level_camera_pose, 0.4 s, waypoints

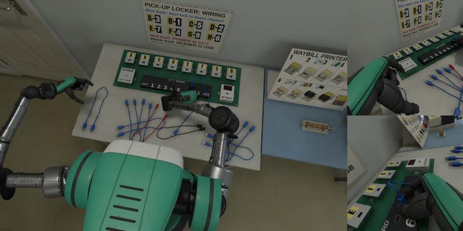R 105 1014 513, 18 61 77, 98 -6 -18, 4, tips 17 35 124, 17 64 127, 6 45 63, -11 43 56, -22 42 51. L -412 855 401, 49 87 -10, -37 10 -92, 55, tips 15 1 124, 16 -94 125, 6 -44 74, -10 -40 66, -21 -39 60. Base. Camera 1061, 0 95 32, 100 0 0
R526754378518561577598494482004t500500500i500500500m500500500r500500500l500500500 L397714350549587490463510408055t500500500i500500500m500500500r500500500l500500500 B500500500

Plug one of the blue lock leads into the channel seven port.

R527744372520559578597500475012t499493499i499503499m500498504r500499504l501498502 L420719344540587472433507426026t500479500i500522500
